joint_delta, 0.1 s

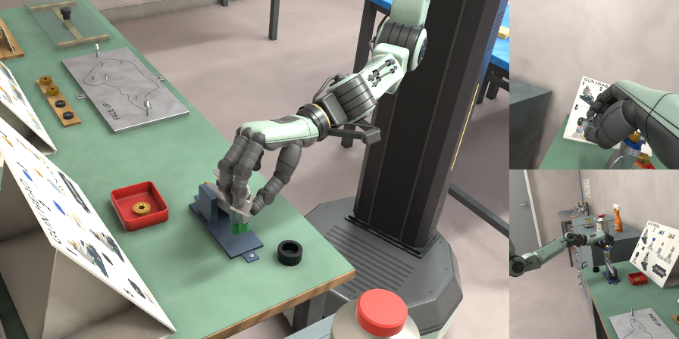R joints -13 8 94 -46 -36 66, 746 68 164, 68 5 -74, 68 -44 59, 19, tips 20 36 148, 31 73 150, 9 75 150, -14 51 67. Torso joints 684. Base. Camera 1302 503 747, -64 -48 -60, -63 77 5

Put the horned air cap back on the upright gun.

R519487588589460379485t502514496i499493498m500494498r500500500 B500500500
